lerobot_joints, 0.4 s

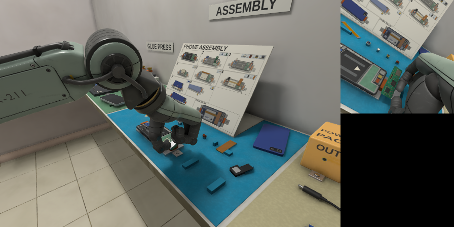R joints -1 -11 111 13 -65 -14, 492 69 41, -2 7 -100, 97 25 -1, 3, tips 23 39 129, 25 69 130, 8 53 78, -13 50 70. Torso joints 782. Camera 374 -263 301, 29 86 -43, 94 -34 -4
{"j1.pos": -0.7, "j2.pos": -10.7, "j3.pos": 110.7, "j4.pos": 12.7, "j5.pos": -65.3, "j6.pos": -14.3, "grip.pos": 3, "thumb_x.pos": 22.7, "thumb_y.pos": 39.2, "thumb_z.pos": 128.5, "index_x.pos": 24.6, "index_y.pos": 69.3, "index_z.pos": 129.8, "middle_x.pos": 7.8, "middle_y.pos": 53.2, "middle_z.pos": 78.2, "ring_x.pos": -13.4, "ring_y.pos": 50.0, "ring_z.pos": 70.3, "t1.pos": 781.7}

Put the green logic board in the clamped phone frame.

{"j1.pos": -12.0, "j2.pos": -12.2, "j3.pos": 111.0, "j4.pos": 2.6, "j5.pos": -61.6, "j6.pos": -3.4, "grip.pos": 0, "thumb_x.pos": 22.8, "thumb_y.pos": 43.3, "thumb_z.pos": 126.5, "index_x.pos": 25.0, "index_y.pos": 66.5, "index_z.pos": 128.7, "middle_x.pos": 7.8, "middle_y.pos": 53.7, "middle_z.pos": 79.7, "ring_x.pos": -13.4, "ring_y.pos": 49.6, "ring_z.pos": 70.7, "t1.pos": 781.7}
